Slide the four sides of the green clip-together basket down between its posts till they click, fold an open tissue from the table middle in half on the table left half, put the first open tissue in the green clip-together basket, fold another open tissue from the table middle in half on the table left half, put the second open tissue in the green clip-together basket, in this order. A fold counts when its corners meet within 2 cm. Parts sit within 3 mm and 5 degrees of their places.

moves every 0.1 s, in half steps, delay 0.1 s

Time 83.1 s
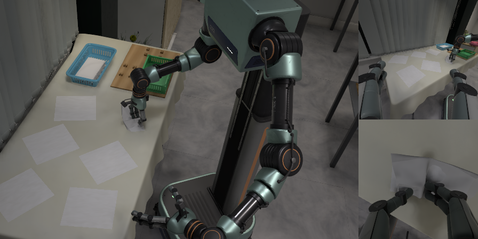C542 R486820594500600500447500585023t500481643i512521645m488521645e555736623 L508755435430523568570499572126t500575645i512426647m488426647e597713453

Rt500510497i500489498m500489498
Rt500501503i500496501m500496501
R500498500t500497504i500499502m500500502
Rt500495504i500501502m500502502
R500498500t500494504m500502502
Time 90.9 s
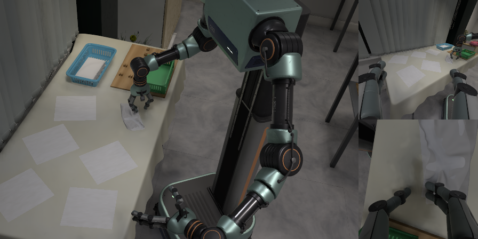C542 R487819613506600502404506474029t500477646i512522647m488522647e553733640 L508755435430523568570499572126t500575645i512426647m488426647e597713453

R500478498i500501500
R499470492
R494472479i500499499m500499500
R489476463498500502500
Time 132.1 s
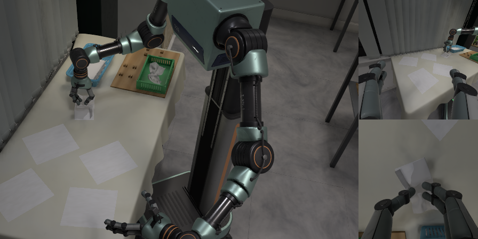C542 R422809604500600500402500521012t500486646i512515646m488515646e493732635 L489755428425523562563499578126t500575645i512426647m488426647e576713453

R508502509500536500500t500501500i500498500m500499500
R508502509500536500500t500507497i500496498m500496498
R508502509500536500500t500501500i500498500m500498500
R510504508500536500500t500505498i500497499m500497499
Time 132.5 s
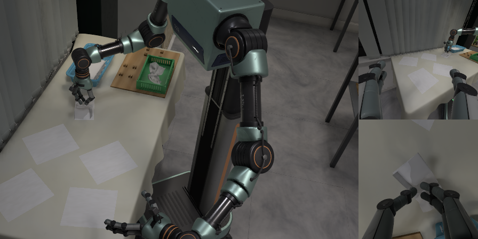C542 R424810605500600500411500546004t500490645i512511646m488511646e495732636 L489755428425523562563499578126t500575645i512426647m488426647e576713453

R510504508500538500500t500509496i500493498m500493498
R508504511500536500500t500497501i500500501m500500501
R508504511500536500500
R508504511500536500500
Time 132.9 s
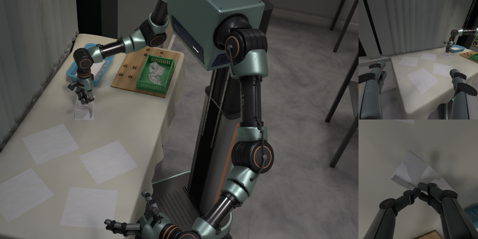C542 R425811607500600500427500568000t500496643i512507645m488507645e496731638 L489755428425523562563499578126t500575645i512426647m488426647e576713453

R508504509500534500500
R507512507500526500500
R505522505500516500500
R502530502500508500500
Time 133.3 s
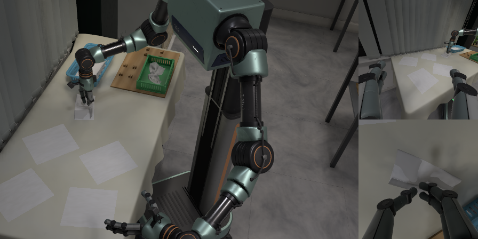C542 R427812608500600500444500583003t500490645i512509647m488509647e497731639 L489755428425523562563499578126t500575645i512426647m488426647e576713453

R500534502
R500526500
R502518500t500497500i500503500m500503500
R504508499
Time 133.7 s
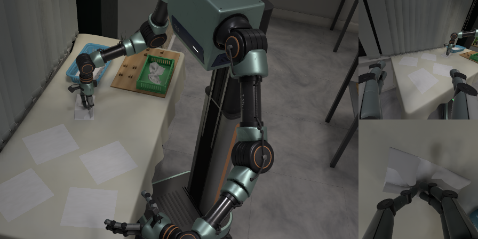C542 R427819609501600500449500586003t500489645i512509647m488509647e496732636 L488755428425523561563499578126t500575645i512426647m488426647e576713453

R504502499t500496500i500504500m500504500
R506500497t500494500i500506500m500505500
R505500495t500493501i500507501m500506501
R505500495t500492501i500508501m500508501
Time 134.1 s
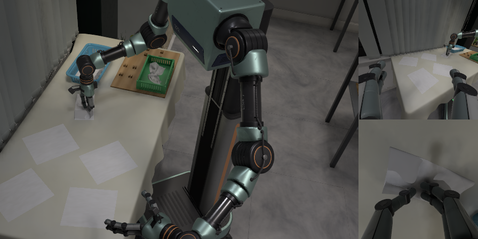C542 R427820608500600500449500586008t500487645i512512646m488512646e496732635 L489755428425523562563499578126t500575645i512426647m488426647e576713453

R506500497t500491501i500508501m500509501
R506502497t500491500i500509500m500509500
R506502497t500491500i500509500m500509500
R504500497t500492500i500510500m500510500
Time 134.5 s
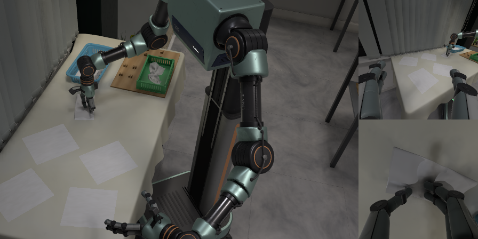C542 R428820606500600500448500586025t500478645i512520646m488520646e497733634 L489755428425523562563499578126t500575645i512426647m488426647e576713453

R504500497t500491500i500511500m500511500
R504500497t500493500i500509500m500509500
R506500497t500492500i500510500m500509500
R503500495t500498500i500504500m500504500
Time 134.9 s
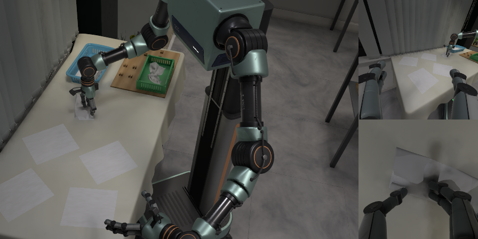C542 R429820605500600500449500586042t500469645i512528646m488528646e498733633 L489755428425523562563499578126t500575645i512426647m488426647e576713453

R503500495t500504499i500498500m500498500
R504500497
R505500495t500509499i500493500m500493500
R505500495t500504500i500496500m500496500
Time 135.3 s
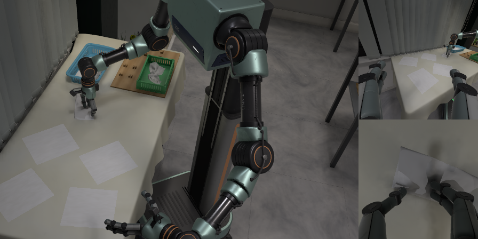C542 R430820604500600500449500586046t500469645i512532646m488532646e498733633 L489755428425523562563499578126t500575645i512426647m488426647e576713453

R505500495t500496501i500502501m500502501
R505500495t500489501i500508500m500508500
R505500495t500494501i500504501m500504501
R506500497t500491500i500510500m500510500
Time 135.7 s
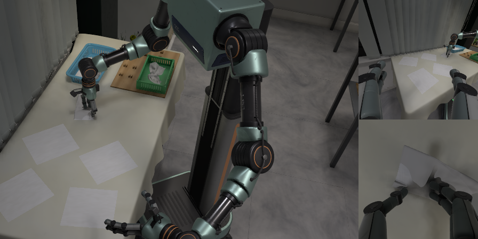C542 R430820603500600500449500586047t500468645i512532646m488531646e499734632 L489755428425523562563499578126t500575645i512426647m488426647e576713453

R504500497t500494500i500510500m500510500
Ri500510500m500510500
R500498502m500508500
R500488502m500505500
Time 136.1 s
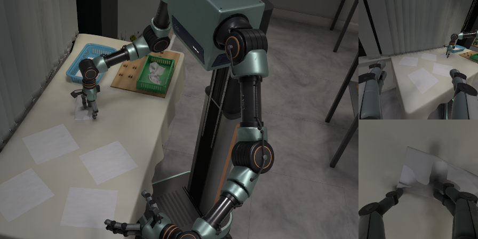C542 R431820602500600500449500586064t500460645i512541646m488541646e500734631 L489755428425523562563499578126t500575645i512426647m488426647e576713453

R500478502t500504500i500498500m500497500
R500474502t500512500i500489500m500489500
R501478504500498500500t500512500i500488500m500488500
R498476502500494500500t500512500i500488500m500488500
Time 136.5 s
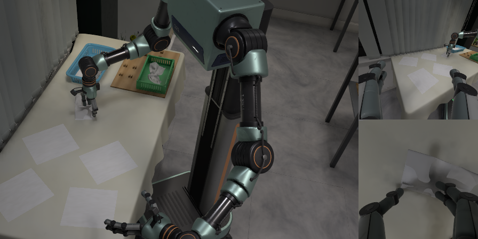C542 R431816602500600500448500586060t500463645i512541647m488541647e500734633 L488755428425523562563499578126t500575645i512426647m488426647e576713453

R496474501500486500500t500505500i500488500m500488500
R494480499500476500500t500505500i500490500m500489500
R492488500500470500500t500514496i500490498m500490498
R488492500500466500500t500502500i500497500m500498500
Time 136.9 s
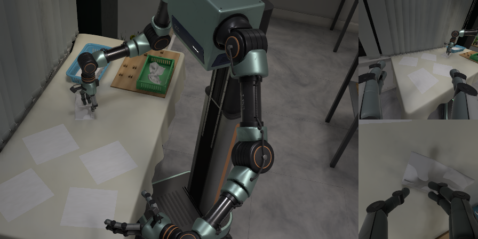C542 R430812602500600500440500580035t500474645i512526647m488526647e500733634 L489755428425523562563499578126t500575645i512426647m488426647e576713453

R488492502500464500500t500508498i500493499m500493499
R490494502500464500500t500495502i500501501m500501501
R490494502498464500500
R488494500498464500500
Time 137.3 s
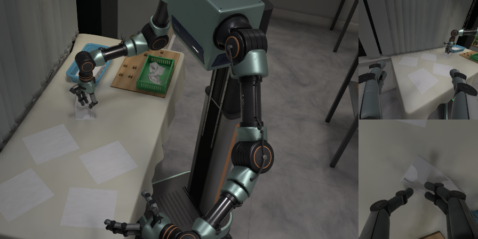C542 R428810602500600500421500562022t500482644i512520646m488520646e498733634 L488755428425523562563499578126t500575645i512426647m488426647e576713453

R488494500500464500500i500501500
R490494500500464500500
R490494500500464500500
R488494500500464500500
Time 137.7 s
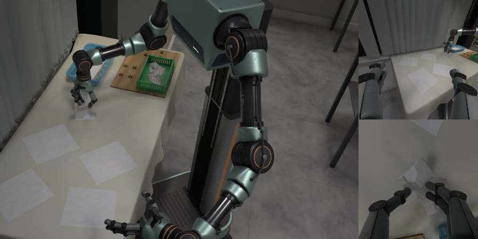C542 R425809601500600500408500539029t500477646i512522646m488523647e496733633 L489755428425523562563499578126t500575645i512426647m488426647e576713453

R490494500500464500500
R490494502500464500500
R490494502500464500500
R490494500500466500500
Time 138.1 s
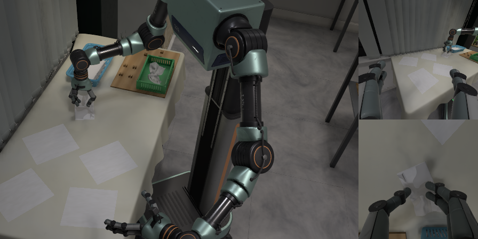C542 R423808601500600500401500513029t500477646i512522646m488523647e494732633 L489755428425523562563499578126t500575645i512426647m488426647e576713453

R490494500498468500500
R492494501498476500500
R496496503500486500500
hold
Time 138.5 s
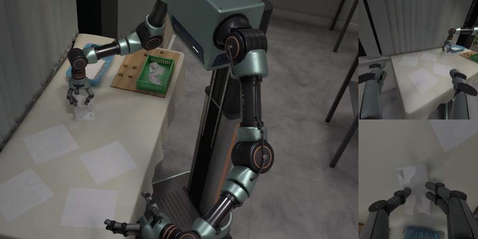C542 R420807601500600500400500491029t500477646i512522646m488523647e492732632 L489755428425523562563499578126t500575645i512426647m488426647e576713453

hold
R502500502500494500500t500504500i500496500m500496500
R503500504500486500500t500505500m500495500
R505500505500474500500t500505500i500495500m500495500
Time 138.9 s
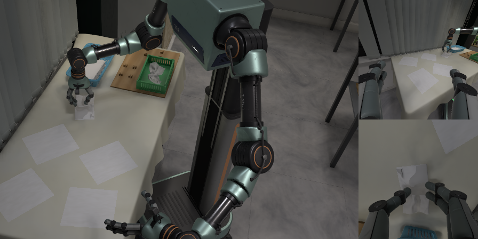C542 R420807601500600500401500486028t500478646i512522646m488522647e492732632 L489755428425523562563499578126t500575645i512426647m488426647e576713453

R507502505500466500500t500505500i500495500m500495500
R509502506500462500500t500505500i500495500m500495500
R509502506500462500500t500505500i500495500m500495500
R509502506498462500500t500505500i500495500m500495500
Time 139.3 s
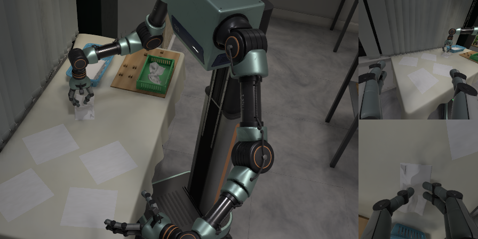C542 R421808602501600500407501464015t500484646i512516646m488516647e493732633 L489755428425523562563499578126t500575645i512426647m488426647e576713453

R509502506498460500500i500495500m500495500
R509502506500462502500t500508497i500494498m500494498
R509502506500462500500t500501500i500498500m500498500
R511504506500462500500
